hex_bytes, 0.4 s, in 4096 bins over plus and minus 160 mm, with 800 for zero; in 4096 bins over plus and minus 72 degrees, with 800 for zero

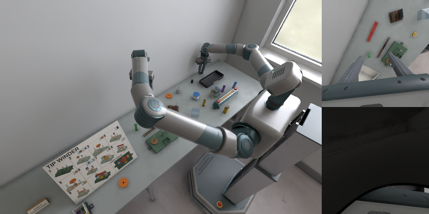R 372 1043 1278, 0 100 0, 96 0 28, 21. L -110 755 731, 0 100 0, 98 0 -20, 82. Base. Camera 1077, -1 77 63, 100 1 0

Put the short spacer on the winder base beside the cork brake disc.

7767913EA800800800E358008008008008008005C9800800800
